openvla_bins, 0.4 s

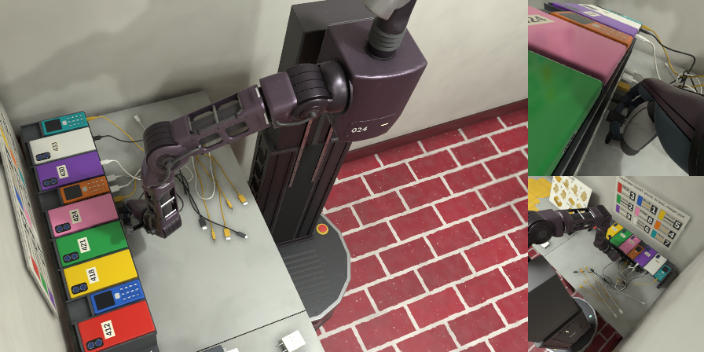R -370 125 1561, -50 54 68, -34 -84 42, 5, tips 12 27 90, 15 52 92, 6 38 53, -9 36 47, -18 35 43. Base. Camera 1450, 12 -52 -84

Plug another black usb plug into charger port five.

131 128 129 127 127 127 36 128 126 128 127 131 128 128 128 128 128 128 128 128 128 128 128 128 128
